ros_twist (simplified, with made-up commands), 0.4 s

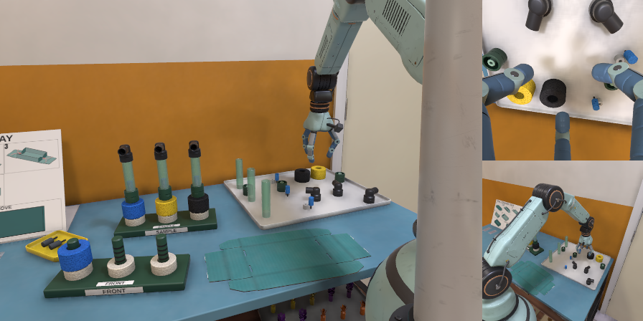R 535 -276 137, 10 -7 -99, 57 82 0, 69, tips 0 -42 147, 37 21 147, -37 21 147. Base. Camera -154 449 406, 82 -50 -28, -53 -85 -3

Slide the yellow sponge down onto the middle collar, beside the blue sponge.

twist: {linear: {x: 0.135, y: -0.181, z: -0.055}, angular: {x: -0.02, y: -0.04, z: 0.14}}
gripper: {position: 0.069}
thumb: {thumb_x: 0.000, thumb_y: 0.000, thumb_z: 0.000}
index: {index_x: 0.000, index_y: 0.000, index_z: 0.000}
middle: {middle_x: 0.000, middle_y: 0.000, middle_z: 0.000}
cmd_vel: {linear: {x: 0.000, y: 0.000}, angular: {z: 0.000}}
